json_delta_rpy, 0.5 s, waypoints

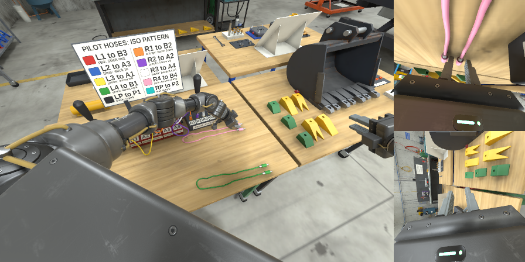R 635 -303 305, 83 35 -44, -20 -56 -81, 27. L 719 61 18, 43 -51 -75, 76 65 0, 27. Base. Head 25 53. Camera 118 30 693, 54 26 -80, 42 -91 0

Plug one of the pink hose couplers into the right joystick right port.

{"right": {"position": {"x": -0.1, "y": 0.4, "z": 0.2}}, "left": {"position": {"x": 0.0, "y": 1.4, "z": -1.9}, "rotation": {"roll": 0.0, "pitch": -0.1, "yaw": 0.0}, "grip": 0.00}, "head": {"pan": -0.1, "tilt": 0.0}}
